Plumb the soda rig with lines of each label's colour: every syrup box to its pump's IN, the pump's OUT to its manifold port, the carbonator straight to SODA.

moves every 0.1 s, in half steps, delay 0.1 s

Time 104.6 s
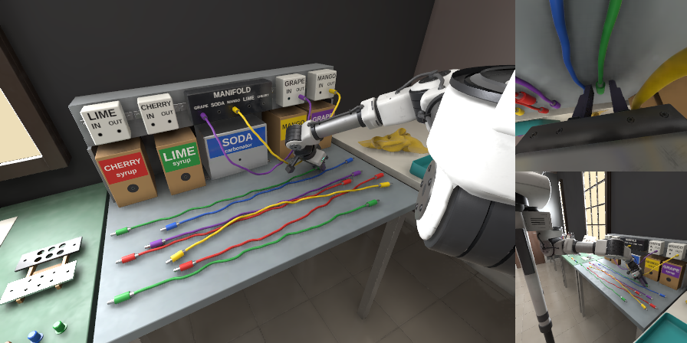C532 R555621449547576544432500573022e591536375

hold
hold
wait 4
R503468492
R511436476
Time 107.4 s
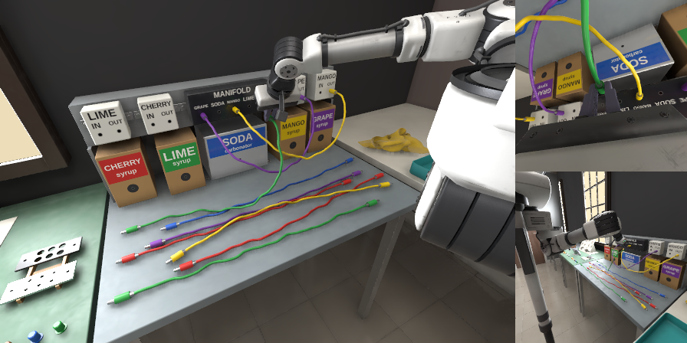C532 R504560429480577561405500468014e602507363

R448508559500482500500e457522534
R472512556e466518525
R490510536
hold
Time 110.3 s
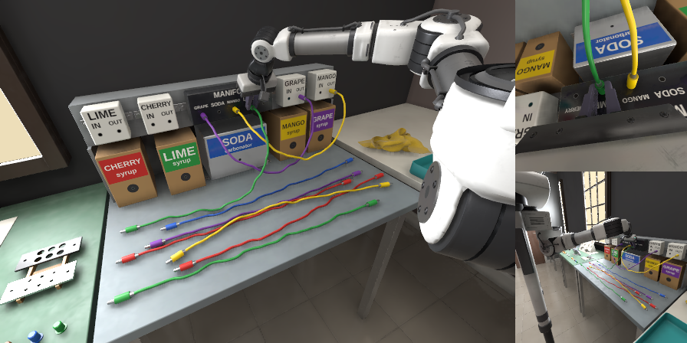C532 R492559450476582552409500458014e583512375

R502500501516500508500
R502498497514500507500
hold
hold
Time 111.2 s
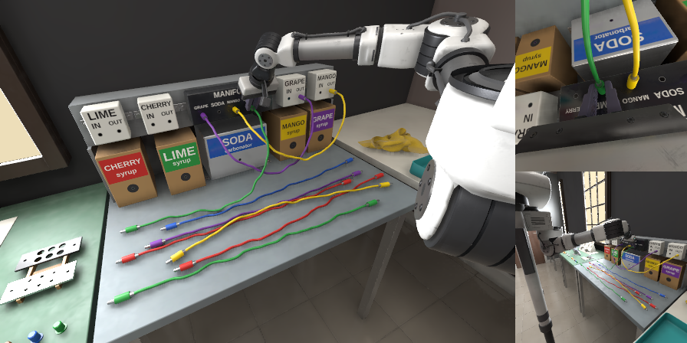C532 R492559450473577558409500458023e587513373

hold
hold
hold
hold
R505474479e511476488
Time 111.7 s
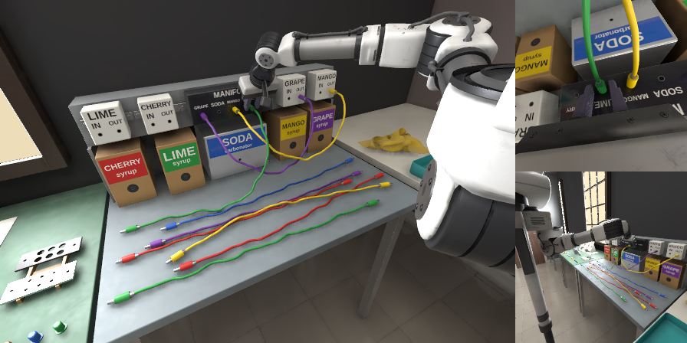C532 R492559450473577558409500458028e587513373

R506450456500496500500e522462479
R480446430498484499500e514466483
R445470417495470497500e498484496
R415494408492458494500e479498510
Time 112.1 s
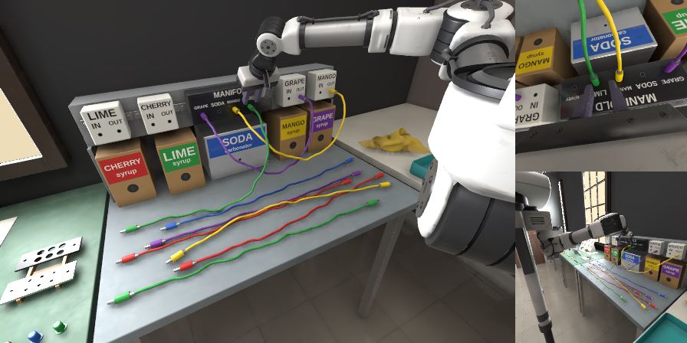C532 R490551440469577556412500452028e590508370

R403508405492452494500e467506516
R397514403492450494500e455514523
R395520406493450493500e442520528
R391528411493452493500e431522530
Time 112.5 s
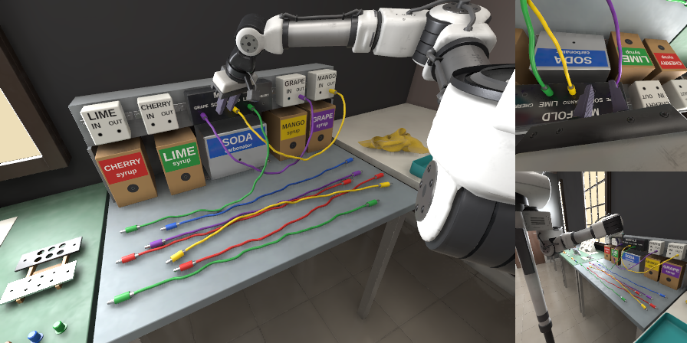C532 R471552421457581540433500426028e584508373

R391538418495452494500e424528530
R391548426495452494500e415534529
R392556431496452492500e407540526
R396566436496454492500e403544521
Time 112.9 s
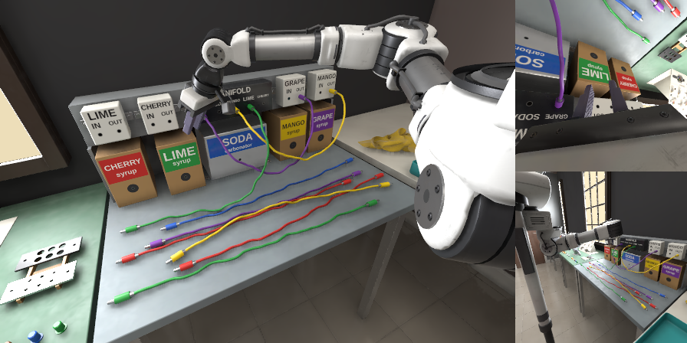C532 R449560405451585521461500408028e569514379

R399572438497456493500e405550515
R405578440499458494500e402548508
R409582442500460493500
R412586445500462493500
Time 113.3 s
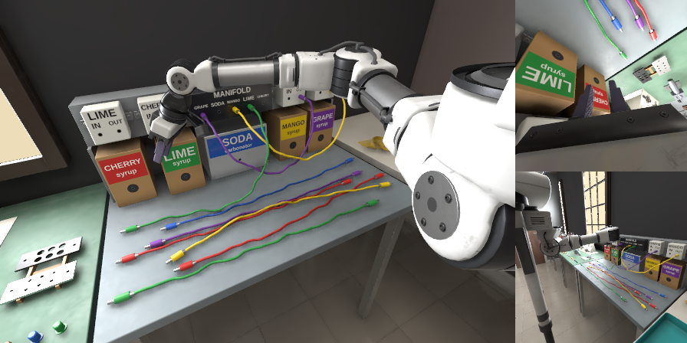C532 R429575392452587505491500400028e549523382

R412590445500462493500
R412592447502462494500e398552479
R414592449502462494500e395554469
R416592450502462494500e394552459
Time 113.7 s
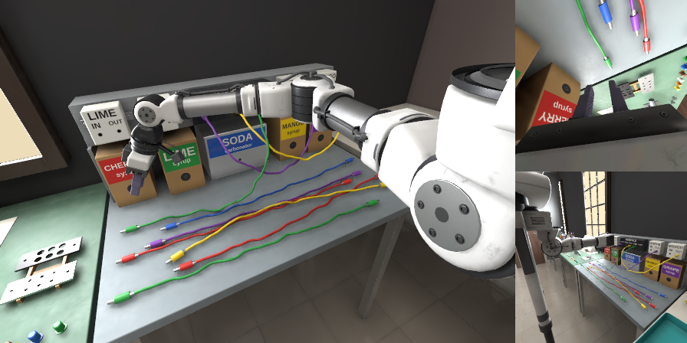C532 R411594381457590492518500402028e528535380

R422586451502464494500e397554452
R451556469502478497500e436532466
R482522488e477510487
hold
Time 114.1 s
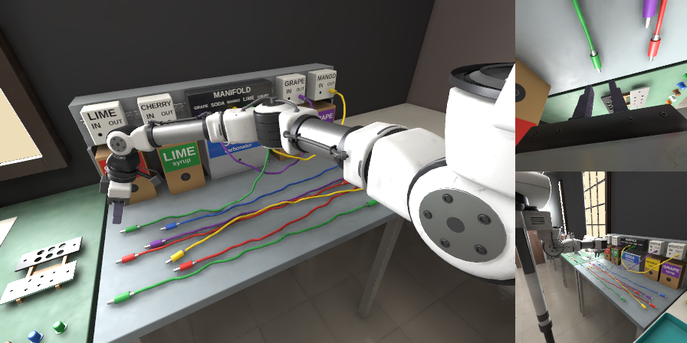C532 R398608373463592485537500407028e509544371

hold
hold
hold
R511522505491500520500
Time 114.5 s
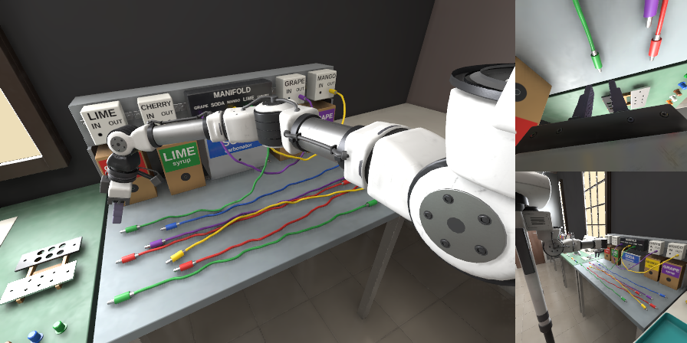C532 R398608373462591485537500407028e509544371

R520542509484500538500
R525554512483500539500
R515546506489500531500
R509542501493500517500
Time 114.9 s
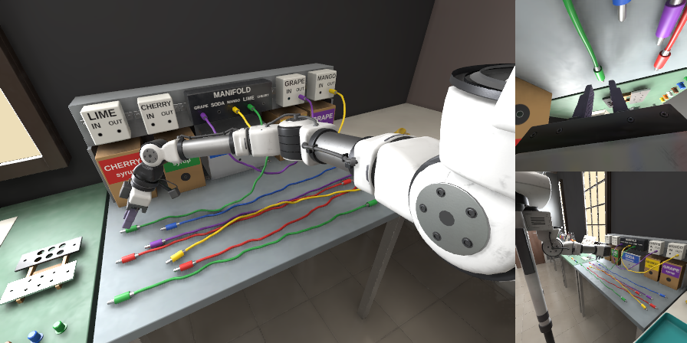C532 R402615375444580478537500407028e521555375

R504538501498500506472e511526495
R502522501e497506498
R500510500500500500500
hold
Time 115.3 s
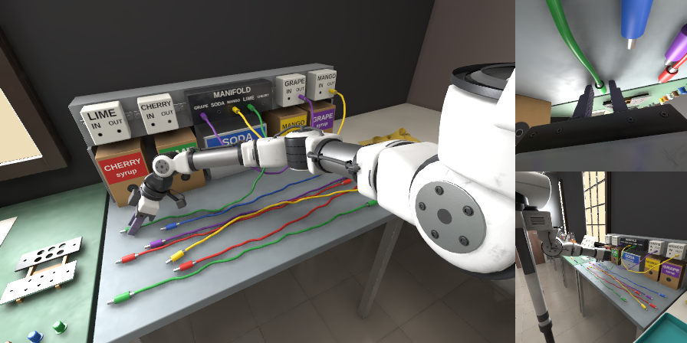C532 R402621375440576477537501407028e525562374

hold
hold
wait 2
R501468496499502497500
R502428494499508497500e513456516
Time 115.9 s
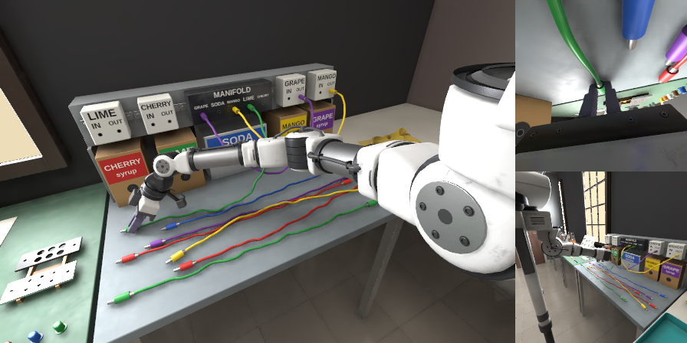C532 R403621375440576477537501407014e525562374

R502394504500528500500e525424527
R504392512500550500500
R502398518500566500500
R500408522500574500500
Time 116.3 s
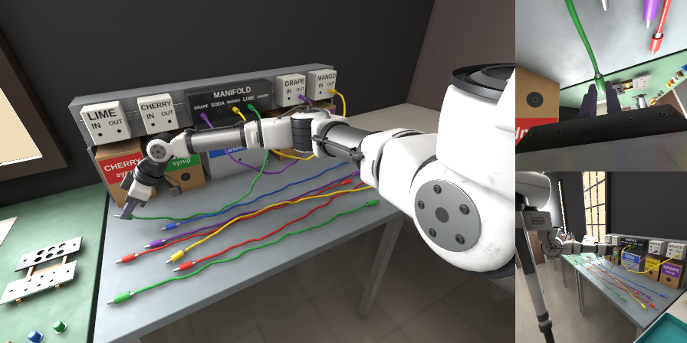C532 R403604376437577488519500402016e529550379

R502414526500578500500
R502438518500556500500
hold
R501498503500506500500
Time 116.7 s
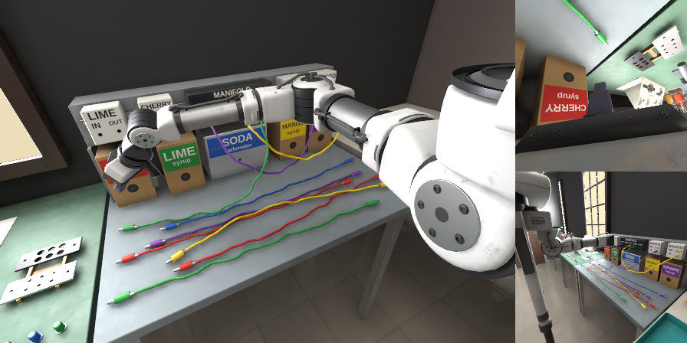C532 R403587380438577518473500404000e528534380

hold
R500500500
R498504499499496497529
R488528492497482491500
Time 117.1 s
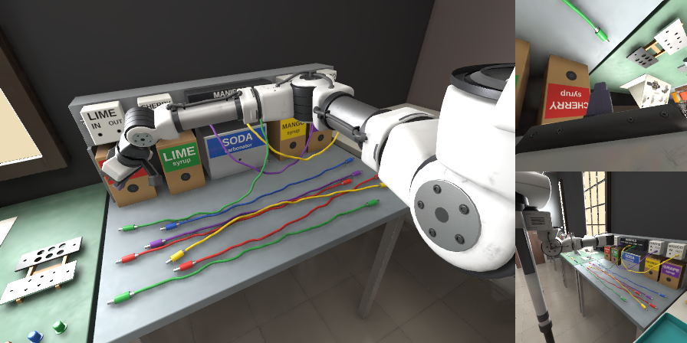C532 R403586380439577520470500405000e528534380

R479554485494464481500
R474570482495454475500
R474570482496450473500
R475568483501450474500
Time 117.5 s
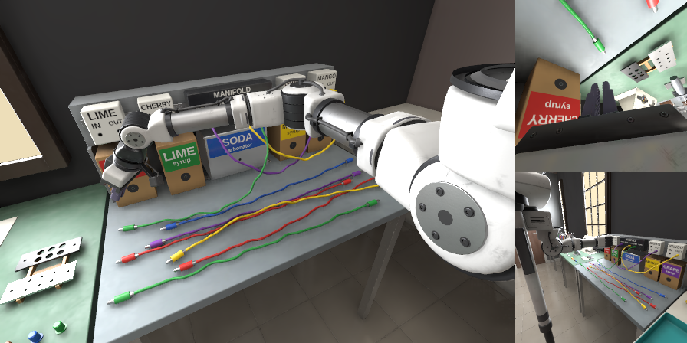C532 R400595378445583506490500401015e521538377

R477564484502454475500e422524461
R486544488502470482500
hold
hold
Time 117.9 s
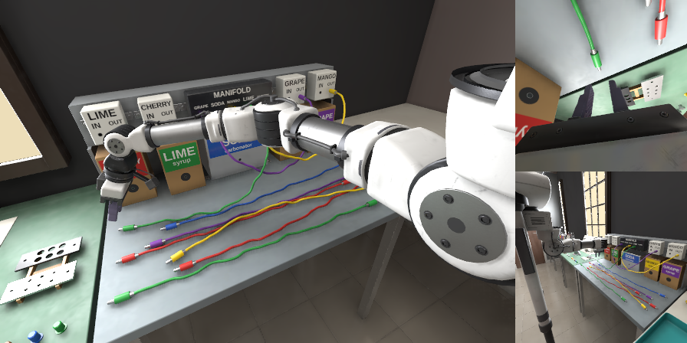C532 R395607375460591492520500402029e508544371

hold
hold
hold
R511524505497502522500
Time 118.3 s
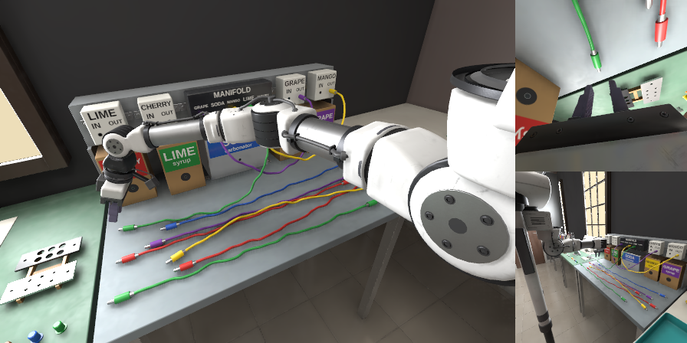C532 R396608375461592492520500402029e507544370

R522544507493502542500
R529556508491504542500
R518546502493502532500e567562512
R507542500496502517500e536542500
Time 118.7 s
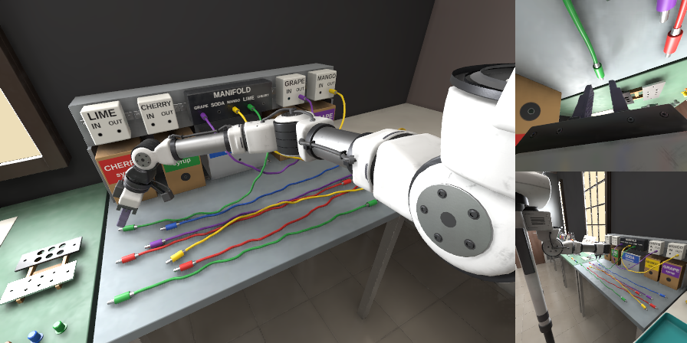C532 R398613376445583490519501402029e521554375

R503536499497500508471e512526496
R502524501499500502500
hold
hold
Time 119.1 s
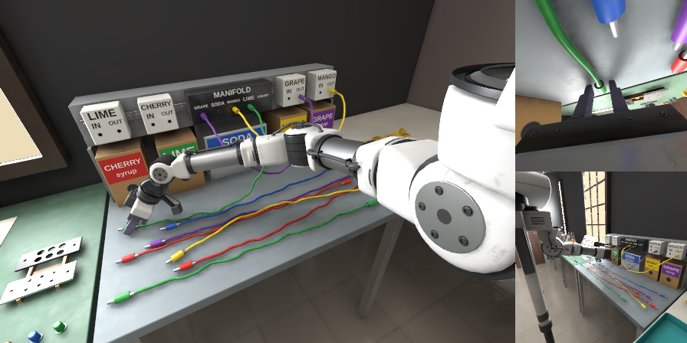C532 R400621376436576488518500402029e525560375

hold
hold
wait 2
R503472495
R505434493501504498500
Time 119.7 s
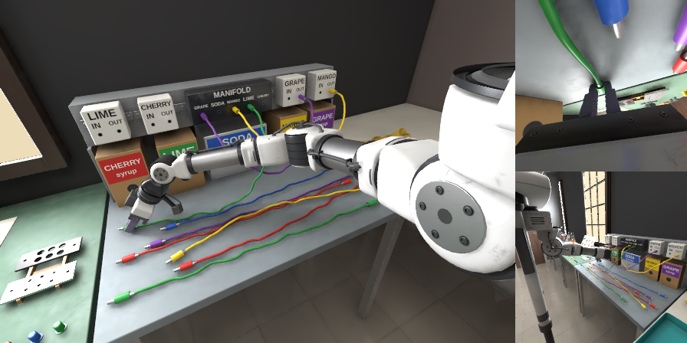C532 R400621377436576489518500402014e525560375

R503400502500522500500e515434520
R504396508500540500500
R506398516500556500500
R507404522500566500500
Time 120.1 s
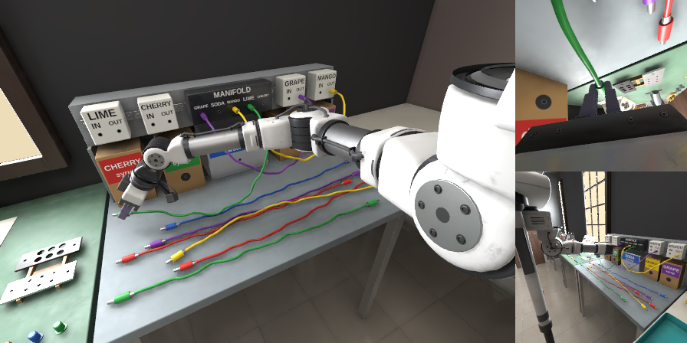C532 R401605377435576497504500400014e528549378

R507406524500570500500
R507408524500572500500e472438495
R510412524500572500500e462438488
R510412524500572500500e452438482
